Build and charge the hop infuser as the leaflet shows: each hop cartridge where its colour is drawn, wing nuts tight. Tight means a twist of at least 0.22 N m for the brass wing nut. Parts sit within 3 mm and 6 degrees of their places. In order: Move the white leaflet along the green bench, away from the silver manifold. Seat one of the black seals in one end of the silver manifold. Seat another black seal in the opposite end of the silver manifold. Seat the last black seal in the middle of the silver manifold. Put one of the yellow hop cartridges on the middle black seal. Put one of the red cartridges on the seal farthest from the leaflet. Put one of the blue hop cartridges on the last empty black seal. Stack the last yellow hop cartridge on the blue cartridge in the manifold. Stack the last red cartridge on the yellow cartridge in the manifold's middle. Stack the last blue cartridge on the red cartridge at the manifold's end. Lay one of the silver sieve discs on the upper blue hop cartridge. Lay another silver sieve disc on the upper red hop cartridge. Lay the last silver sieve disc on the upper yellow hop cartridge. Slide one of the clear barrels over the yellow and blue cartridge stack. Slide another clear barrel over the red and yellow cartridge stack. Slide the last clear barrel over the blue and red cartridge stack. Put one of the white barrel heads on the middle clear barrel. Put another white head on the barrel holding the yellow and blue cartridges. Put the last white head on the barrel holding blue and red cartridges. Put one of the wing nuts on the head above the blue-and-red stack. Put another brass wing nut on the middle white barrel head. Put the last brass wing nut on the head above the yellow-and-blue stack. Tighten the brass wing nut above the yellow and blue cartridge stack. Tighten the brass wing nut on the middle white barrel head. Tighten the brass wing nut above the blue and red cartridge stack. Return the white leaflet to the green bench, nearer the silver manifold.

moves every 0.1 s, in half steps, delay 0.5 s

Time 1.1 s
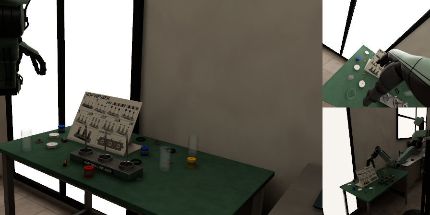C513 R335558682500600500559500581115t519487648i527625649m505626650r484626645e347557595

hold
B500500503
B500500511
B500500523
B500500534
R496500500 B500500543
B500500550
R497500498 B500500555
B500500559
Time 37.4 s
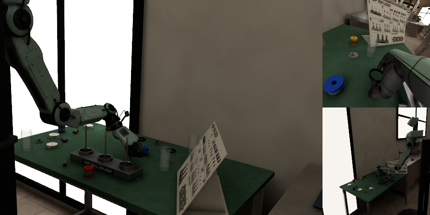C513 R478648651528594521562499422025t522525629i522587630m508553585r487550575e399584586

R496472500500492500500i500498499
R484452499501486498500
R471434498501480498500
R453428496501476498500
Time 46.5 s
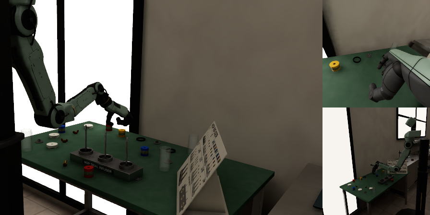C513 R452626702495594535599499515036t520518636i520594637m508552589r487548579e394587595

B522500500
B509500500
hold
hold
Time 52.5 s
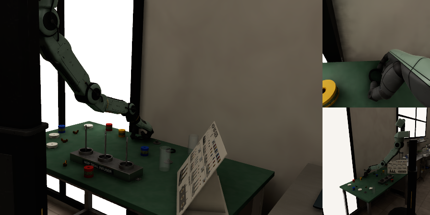C513 R479656741486594531592500540029t521523631i522589632m508552585r487549575e419572638

hold
R500488496
R500476488
R498468470502498501500
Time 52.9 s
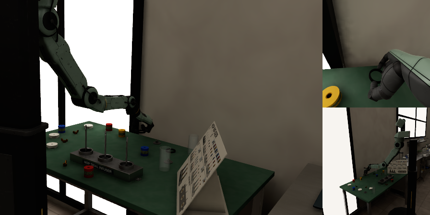C513 R478647741486594531592500540029t521523630i522589632m508552585r487549575e417575635

R496462450502496501500t501500500
R496458436502494501500
R494460425
R494462417500494500500
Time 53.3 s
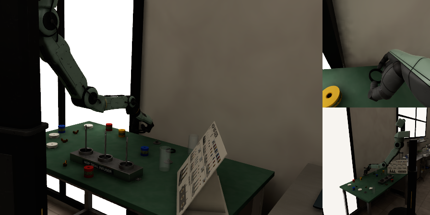C513 R478646741486594531592500540029t521523630i522589632m508552585r487549575e417576634

R493462410502494501500
R494464406501494503500
R493466403501494503500
R494468401501494503500
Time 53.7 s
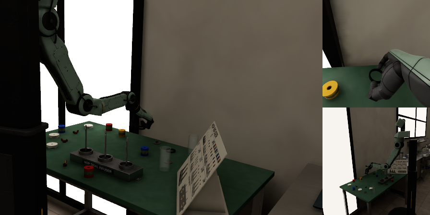C513 R478638731485594532591500542029t522523630i522589632m508552585r487549575e414583624

R494470401499492502500
R494470401499492502500
R494472401501494503500
R494474401501494503500
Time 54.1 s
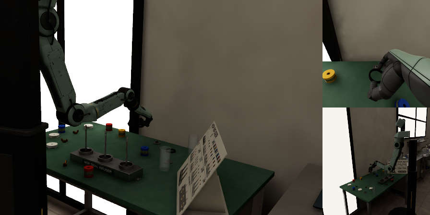C513 R476629711484593533589499545029t522523630i522589632m508552585r487549575e407590609

R494474401499494502500
R494474401499494502500
R494476399501494503500
R494478399501494503500
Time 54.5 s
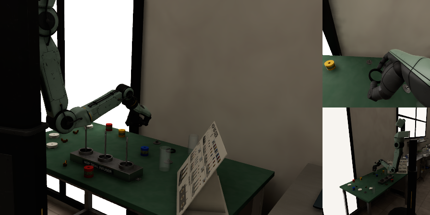C513 R475622690482593533587499550029t522523630i522589632m508552585r487549575e400594595

R494480399499494502500
R494480399499492502500
R494482399499492502500t499501500
R495486397499494502500
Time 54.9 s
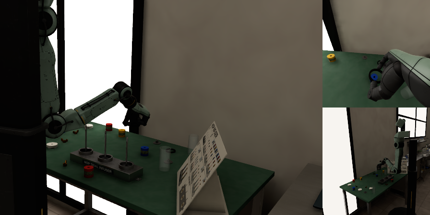C513 R473616668480592533585499553029t522523630i522589632m508552585r487549575e393596586

R494490399501494503500
R495494404501494503500
R496504414498494503500
R497514434
